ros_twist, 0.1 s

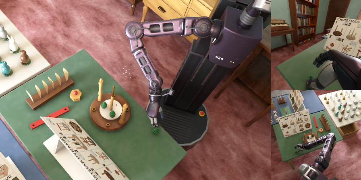R 423 -204 121, 14 52 -84, 97 -23 1, 41, tips 13 13 104, 20 66 105, 5 66 105, -8 34 55, -18 33 50. Base. Camera 990 -333 1284, -51 -3 -86, -28 95 14

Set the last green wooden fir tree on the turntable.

twist: {linear: {x: 0.021, y: -0.031, z: -0.117}, angular: {x: 0.10, y: 0.01, z: -0.49}}
gripper: {position: 0.041}
thumb: {thumb_x: 0.000, thumb_y: 0.000, thumb_z: 0.000}
index: {index_x: 0.000, index_y: 0.000, index_z: 0.000}
middle: {middle_x: 0.000, middle_y: 0.000, middle_z: 0.000}
ring: {ring_x: 0.000, ring_y: 0.000, ring_z: 0.000}
little: {little_x: 0.000, little_y: 0.000, little_z: 0.000}
cmd_vel: {linear: {x: 0.000, y: 0.000}, angular: {z: 0.00}}
